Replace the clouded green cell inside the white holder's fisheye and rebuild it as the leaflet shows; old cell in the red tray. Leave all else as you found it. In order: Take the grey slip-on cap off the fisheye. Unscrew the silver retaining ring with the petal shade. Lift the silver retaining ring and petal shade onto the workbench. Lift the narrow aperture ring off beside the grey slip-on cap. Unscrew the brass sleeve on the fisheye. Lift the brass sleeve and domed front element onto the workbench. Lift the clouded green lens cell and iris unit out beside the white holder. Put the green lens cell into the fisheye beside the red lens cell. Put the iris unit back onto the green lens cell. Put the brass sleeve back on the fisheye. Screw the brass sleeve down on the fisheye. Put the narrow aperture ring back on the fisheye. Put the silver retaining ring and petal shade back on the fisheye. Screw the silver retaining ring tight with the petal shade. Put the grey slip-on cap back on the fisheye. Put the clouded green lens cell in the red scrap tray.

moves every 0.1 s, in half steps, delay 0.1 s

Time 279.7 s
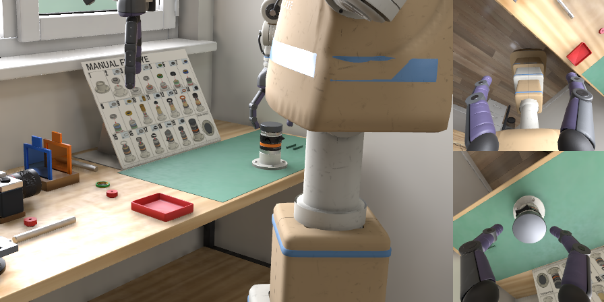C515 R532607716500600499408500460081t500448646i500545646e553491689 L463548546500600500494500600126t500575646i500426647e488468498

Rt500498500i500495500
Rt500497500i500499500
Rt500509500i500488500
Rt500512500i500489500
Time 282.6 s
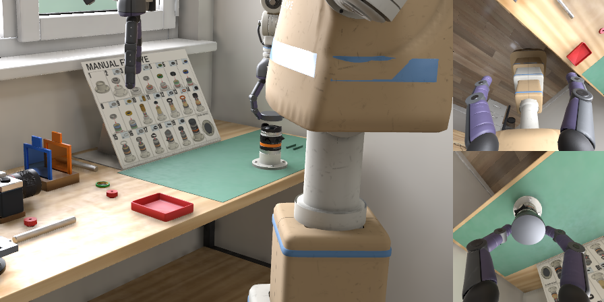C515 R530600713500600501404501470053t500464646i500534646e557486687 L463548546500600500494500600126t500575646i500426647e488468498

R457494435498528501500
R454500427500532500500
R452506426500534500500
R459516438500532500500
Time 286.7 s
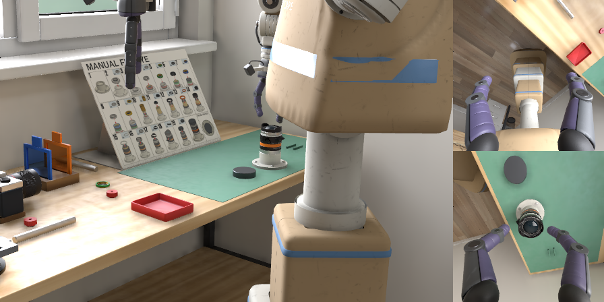C515 R530601713500600500443501582066t500459646i500541646e559490687 L463548546500600500494500600126t500575646i500426647e488468498

R506542505502512499500
R503538500503510500500
R502526499501508502500
R502510496
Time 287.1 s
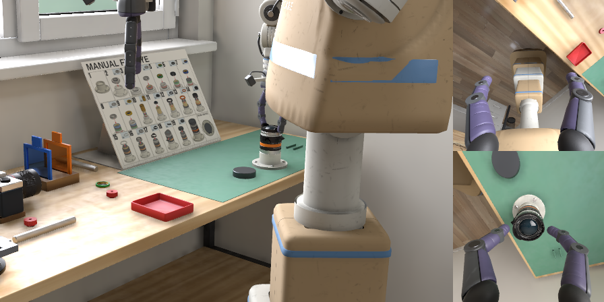C515 R532609716501600500451501587066t500459646i500541646e556495689 L463548546500600500494500600126t500575646i500426647e488468498

hold
hold
hold
R502498499t500506500i500494500
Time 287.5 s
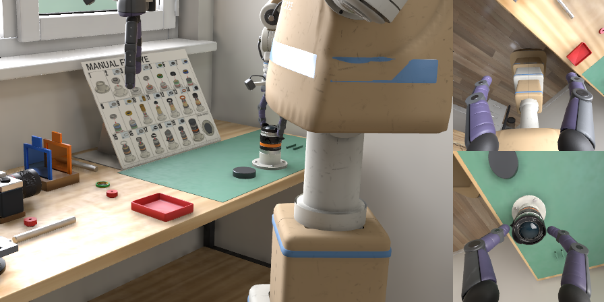C515 R532610716500600500452500588066t500459646i500541646e555496689 L463548546500600500494500600126t500575646i500426647e488468498

R502500499t500503500i500496500
Rt500512498i500482497
R500498497500498500500t500505500i500495500
R500496497500492500500t500504500i500501500
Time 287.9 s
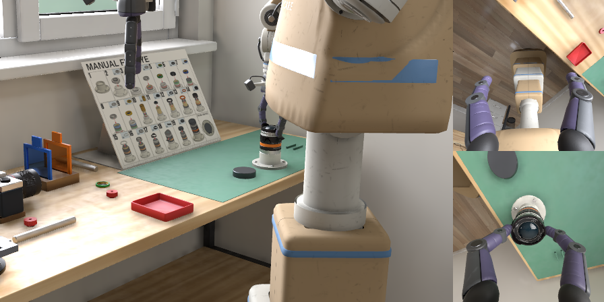C515 R532611716500600500452500588051t500466645i500533646e555496689 L463548546500600500494500600126t500575646i500426647e488468498

R503496498500484500500t500509499i500486498
R503498498501478502500t500519495i500470491
R502498499501472502500t500527491i500458484
R502496499500466500500i500461484
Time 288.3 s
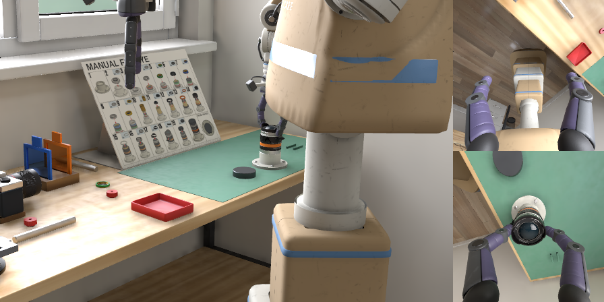C515 R532611716500600500442500582049t500467646i500533646e554496689 L463548546500600500494500600126t500575646i500426647e488468498

R502496499500460500500i500461485
R503496498500448500500t500525492i500463486
R503496498500436500500t500524493i500464488e496500501
R503496498500428500500t500523493i500465488
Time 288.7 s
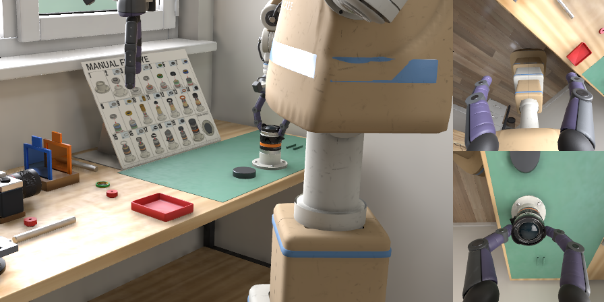C515 R532611716500600500419500559048t500468645i500532646e553495689 L463548546500600500494500600126t500575646i500426647e488468498

R503496498500428500500i500466488
R503496498500452500500t500522494
hold
Ri500467489
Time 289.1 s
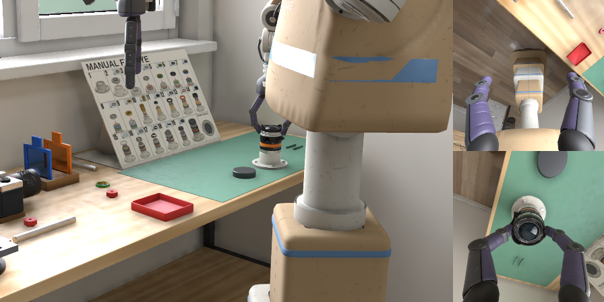C515 R532611716500600500403500523048t500468645i500532646e552494689 L463548546500600500494500600126t500575646i500426647e488468498

hold
R503496498500492500500t500520495i500470491
R500496497500456500500t500516496i500474493
R500496497502418499500t500514497i500477494
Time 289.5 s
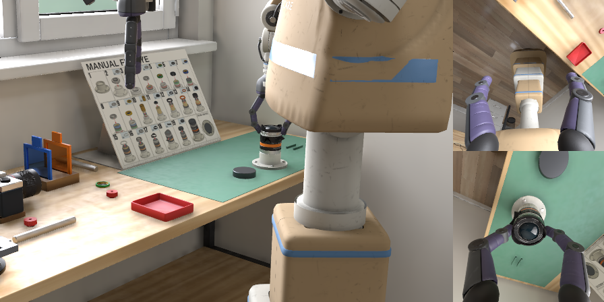C515 R532611716500600500402500518049t500468646i500533646e552494689 L463548546500600500494500600126t500575646i500426647e488468498

R500496497500398500500t500513497i500479495
R500496497500392500500t500512498i500481496
R502496496501392502500t500511498i500482496
R502496496501392502500i500483496
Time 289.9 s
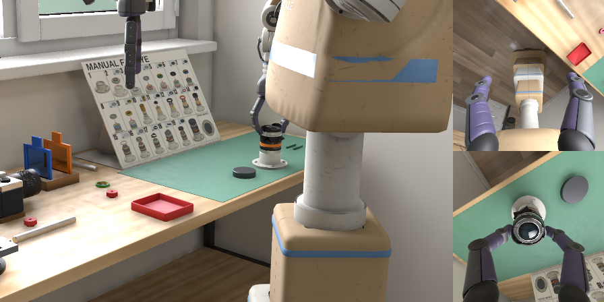C515 R531611716500600500414500448049t500467646i500533646e549492689 L463548546500600500494500600126t500575646i500426647e488468498

R502496496500394500500t500510498
R502496496500394500500i500484497
R502496496500392500500
R505496496500394500500i500485497
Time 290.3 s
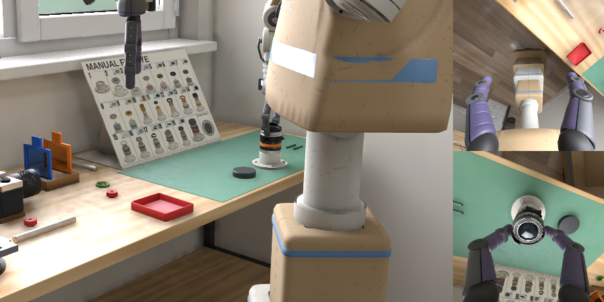C515 R531611715500600500473500404050t500466646i500532646e546491689 L463548546500600500494500600126t500575646i500426647e488468498

R505496496500390500500
R504496499500392500500t500510498
R504496499500390500500i500486497
R504496499501392502500
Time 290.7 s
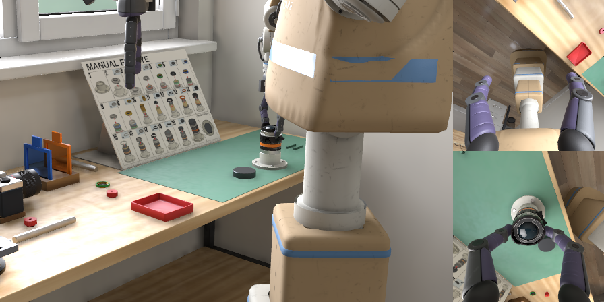C515 R531611715500600499549499413050t500466646i500532646e542490689 L463548546500600500494500600126t500575646i500426647e488468498

R504496499501394502500
R506496501500394500500
R504496502502392499500
R503496500503392500500
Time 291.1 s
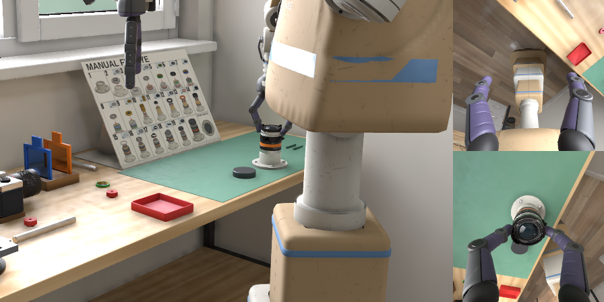C515 R532611715500600499596500471050t500466646i500532646e539489689 L463548546500600500494500600126t500575646i500426647e488468498

R503496500501390502500
R501498502500392500500
R501498502500390500500
R501496502500402500500t500508499i500490498
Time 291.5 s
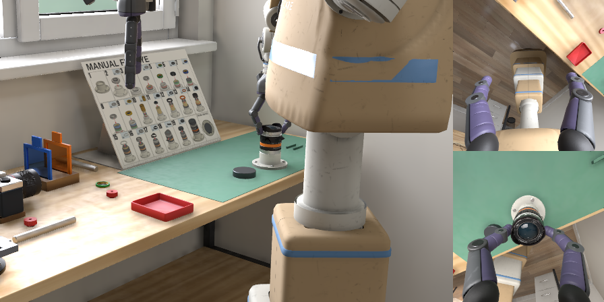C515 R532611716501600499588500547050t500466646i500532646e536489689 L463548546500600500494500600126t500575646i500426647e488468498

R501496502500436500500t500503500i500496500
Rt500499500i500501500
R500496500501498502500t500497500i500503500
R500496497501510502500t500496500i500504500
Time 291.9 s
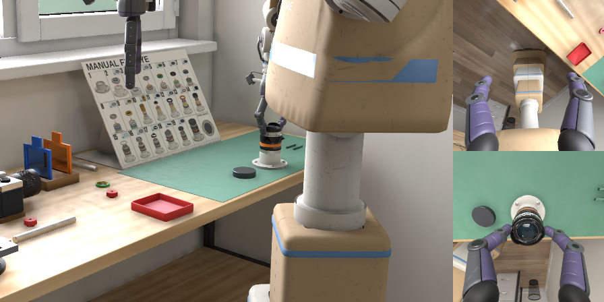C515 R532611716501600499565500576053t500464646i500533647e534489689 L463548546500600500494500600126t500575646i500426647e488468498

R500496497500550500500
R500496497500590500500t500499500i500503500
R503496498500610500500
R503498498500616500500
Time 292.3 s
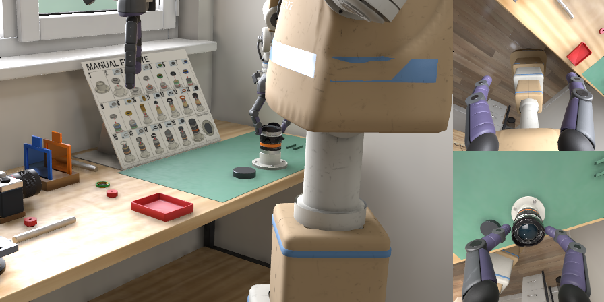C515 R531611716500600499590500543059t500461646i500537647e535489689 L463548546500600500494500600126t500575646i500426647e488468498

R503498498500618500500i500501500
R500496497500618500500
R502496496500618500500
R500496497500614500500
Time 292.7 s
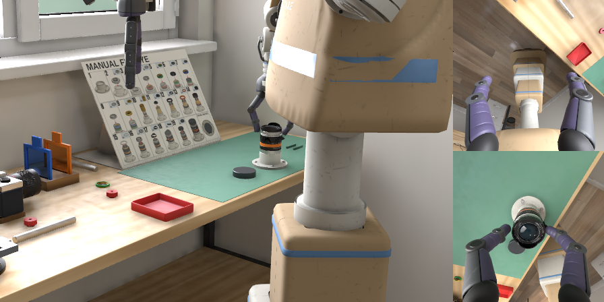C515 R531610716500600499592500461060t500461646i500537647e538489689 L463548546500600500494500600126t500575646i500426647e488468498

R503496498502616499500
R502496499502618499500
R502498499500618500500
R502498499500616500500
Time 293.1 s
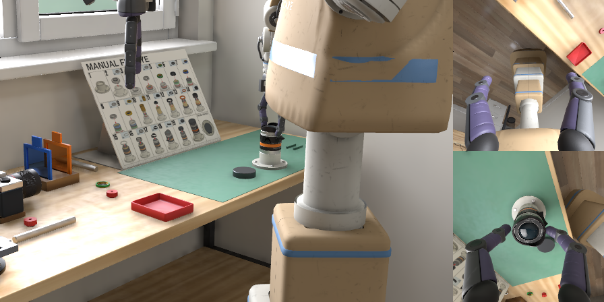C515 R531610716500600500533500406060t500461646i500537647e541489689 L463548546500600500494500600126t500575646i500426647e488468498

R503496498500616500500
R502496496500618500500
R500496497500616500500
R502496499500616500500
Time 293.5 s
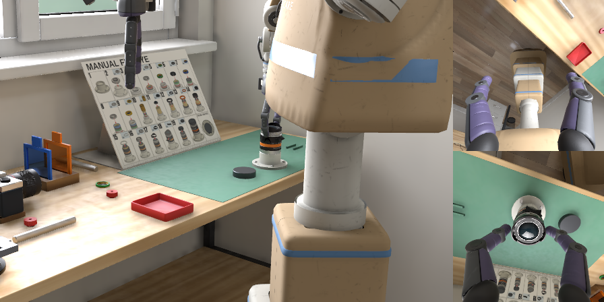C515 R531611716500600500453500412060t500461646i500537647e543490689 L463548546500600500494500600126t500575646i500426647e488468498

R502496499500616500500
R503496498500616500500
R503496498500616500500
R502498499500616500500
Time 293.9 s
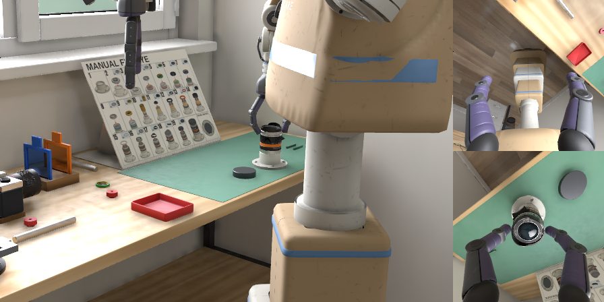C515 R531610716500600500403500476060t500461646i500537647e546491689 L463548546500600500494500600126t500575646i500426647e488468498

R500498497500616500500
R500498497500618500500
R503496498500614500500
R503496498500608500500t500505500i500495500
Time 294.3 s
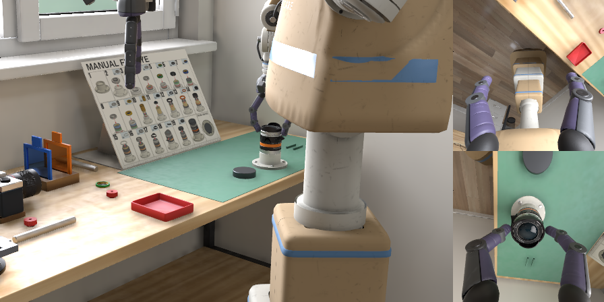C515 R531611716500600500416500555060t500461646i500538647e549492689 L463548546500600500494500600126t500575646i500426647e488468498

R500496497500570500500
Rt500505500i500495500
Rt500501500i500499500
R502496499501490502500t500504499i500494499
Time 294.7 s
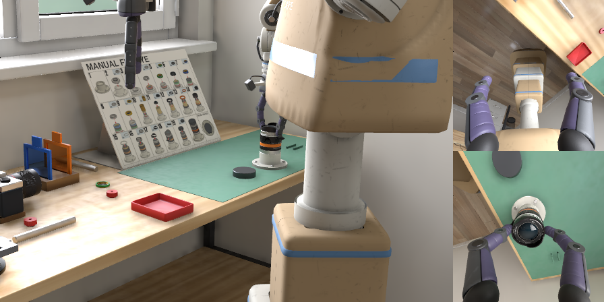C515 R531610716501600500445501584053t500465646i500534647e551493689 L463548546500600500494500600126t500575646i500426647e488468498

R503496498501452502500t500508498i500489498
R503496498500410500500t500510498i500486497
R502496499500390500500
R502496499500386500500t500510498i500486497
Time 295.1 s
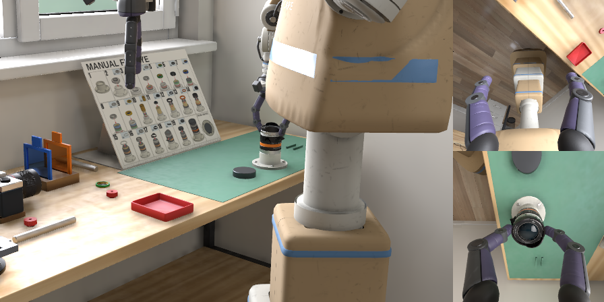C515 R531610715500600500416500554051t500466646i500533646e549492689 L463548546500600500494500600126t500575646i500426647e488468498

R502496499500384500500
R502496499500384500500
R502496499501382502500
R502496499501384502500
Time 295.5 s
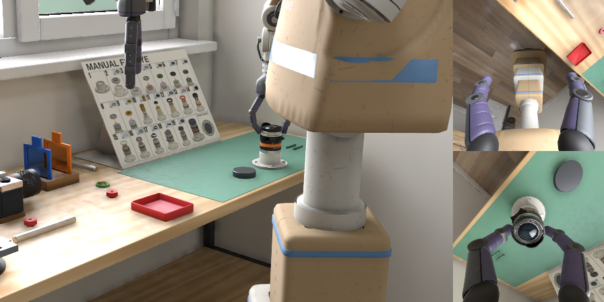C515 R531611715500600500403500474051t500466646i500533646e546491689 L463548546500600500494500600126t500575646i500426647e488468498

R500496500500382500500
R502496499500384500500
R502496499500384500500
R502496499500384500500
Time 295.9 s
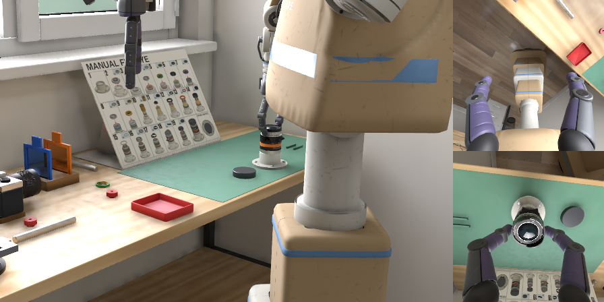C515 R532610715500600500454500411051t500466646i500533646e542490689 L463548546500600500494500600126t500575646i500426647e488468498

R500496497500384500500
R500496497501384502500
R500496497500384503500
R500496497500384500500
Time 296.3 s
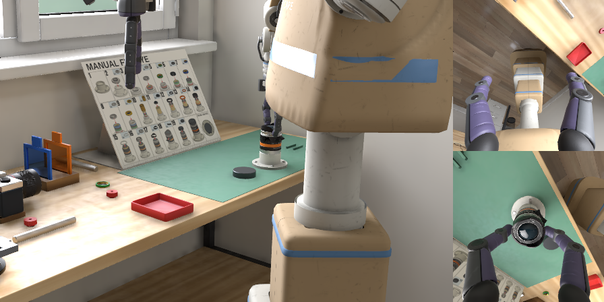C515 R532610715500600500535500406051t500466646i500533646e539489689 L463548546500600500494500600126t500575646i500426647e488468498

R502496496500382500500
R502496496500382500500
R502496496500386500500
R502496496500384500500
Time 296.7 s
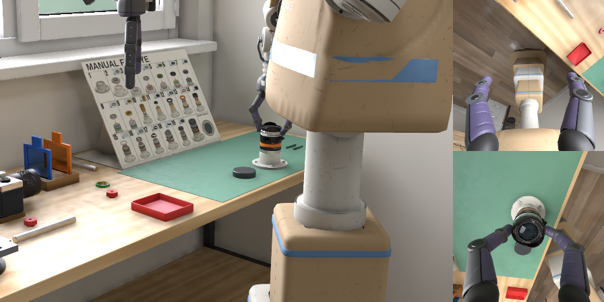C515 R532610716501600500593499464051t500466646i500533646e536488689 L463548546500600500494500600126t500575646i500426647e488468498

R502496496500386500500
R503496498498382501500
R503496498498384501500
R503496498500392500500t500507499i500489498
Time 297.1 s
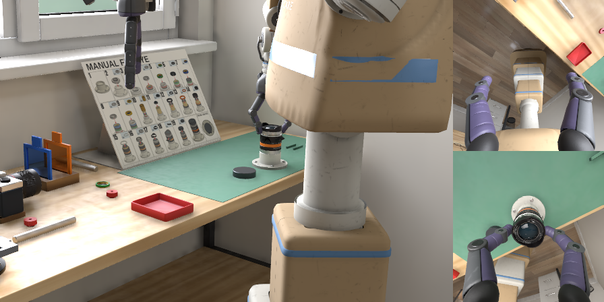C515 R531610716500600499590500544051t500466646i500533646e533488689 L463548546500600500494500600126t500575646i500426647e488468498

R503496498500430500500t500502500i500496500
Rt500499500i500501500
Rt500497500i500503500
R503496498t500497500i500503500
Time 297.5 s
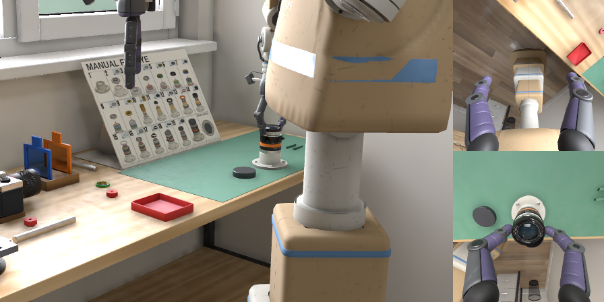C515 R532610716501600499565500576054t500464646i500535647e530489689 L463548546500600500494500600126t500575646i500426647e488468498

hold
hold
R502496499501508502500t500499500i500501500
R502496499501546502500i500501500
R503496498503586500500
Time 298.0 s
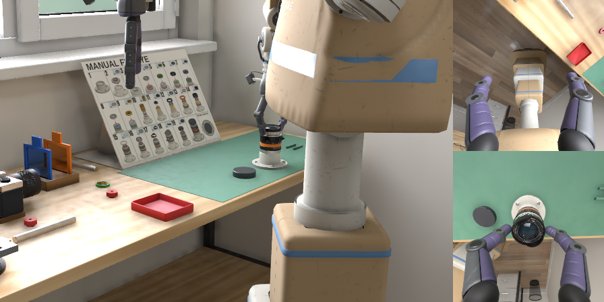C515 R532610715500600500567500575058t500462646i500537647e531489689 L463548546500600500494500600126t500575646i500426647e488468498

R503498498503606500500
R503496498501612502500
R503496498500614500500
R502496499500614500500
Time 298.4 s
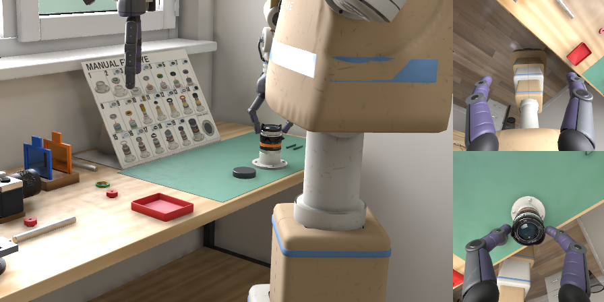C515 R532610716500600501599500516059t500462646i500537647e533488689 L463548546500600500494500600126t500575646i500426647e488468498

R502498499500610500500
R502498496500610500500
R502498496500612500500
R502496499500612500500
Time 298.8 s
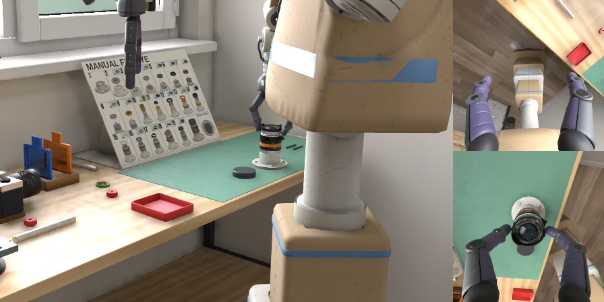C515 R532610716501600500579500439059t500462646i500538647e536488689 L463548546500600500494500600126t500575646i500426647e488468498

R502496499500610500500
R502496499500612500500
R503496498500612500500
R503496498500614500500
